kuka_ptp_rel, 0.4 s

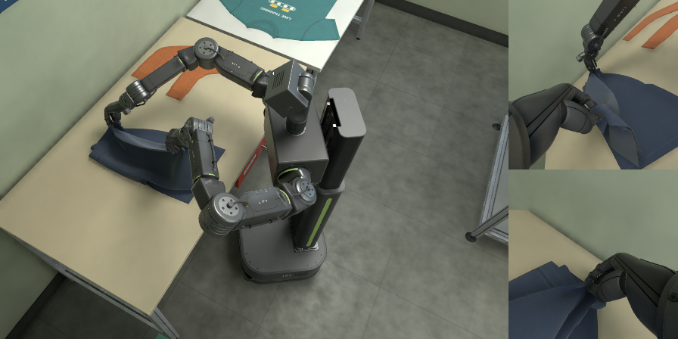R joints 104 41 -116 74 -108 40 -104, 709 -252 909, 19 28 -94, 92 -39 7, 0, tips 14 42 101, 20 50 106, 4 46 106, -11 40 103, -24 41 92. L joints 123 27 -98 116 88 -63 60, 437 -32 1043, 0 -1 -100, -82 57 0, 0, tips 17 -41 101, 20 -52 107, 4 -42 104, -10 -41 103, -24 -43 92. Torso joints 620. Base. Camera 324 744 2158, -10 -51 -86, -99 12 5

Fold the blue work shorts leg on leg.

R: PTP_REL {A1 -0.02, A2 -0.07, A3 0.00, A4 -0.07, A5 0.02, A6 0.02, A7 -0.01}
L: PTP_REL {A1 -0.05, A2 0.06, A3 -0.03, A4 0.03, A5 -0.05, A6 0.04, A7 -0.02}
